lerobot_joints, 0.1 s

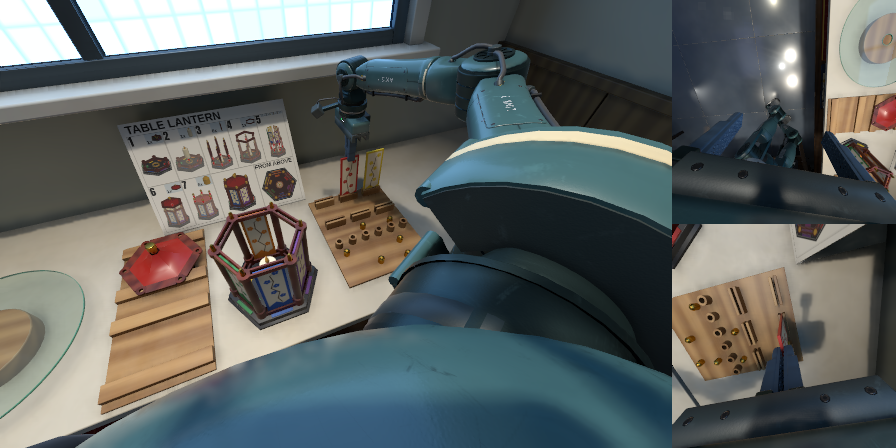R joints 91 69 -104 62 -84 78 -70, 471 -568 952, 0 -1 -100, 89 -45 1, 3. L joints 145 77 -111 122 -61 112 -87, 299 332 1200, -1 0 -100, 70 -71 0, 110. Torso joints 446. Base. Head -49 48. Camera 81 -60 1373, 44 -51 -74, -76 -66 0
{"right_j1.pos": 91.0, "right_j2.pos": 68.7, "right_j3.pos": -104.4, "right_j4.pos": 62.4, "right_j5.pos": -83.6, "right_j6.pos": 78.1, "right_j7.pos": -70.1, "right_grip.pos": 3, "left_j1.pos": 145.4, "left_j2.pos": 77.2, "left_j3.pos": -110.7, "left_j4.pos": 122.3, "left_j5.pos": -60.8, "left_j6.pos": 111.7, "left_j7.pos": -86.8, "left_grip.pos": 100, "t1.pos": 446.0, "forward.pos": 0.0, "left.pos": 0.0, "turn_left.pos": 0.0, "pan.pos": -49.1, "tilt.pos": 47.7}

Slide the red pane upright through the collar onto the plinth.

{"right_j1.pos": 91.8, "right_j2.pos": 68.9, "right_j3.pos": -104.2, "right_j4.pos": 62.7, "right_j5.pos": -83.9, "right_j6.pos": 79.0, "right_j7.pos": -69.9, "right_grip.pos": 0, "left_j1.pos": 145.4, "left_j2.pos": 77.3, "left_j3.pos": -110.7, "left_j4.pos": 122.4, "left_j5.pos": -60.8, "left_j6.pos": 111.7, "left_j7.pos": -86.8, "left_grip.pos": 100, "t1.pos": 446.1, "forward.pos": -0.1, "left.pos": 0.1, "turn_left.pos": 0.0, "pan.pos": -49.0, "tilt.pos": 47.7}
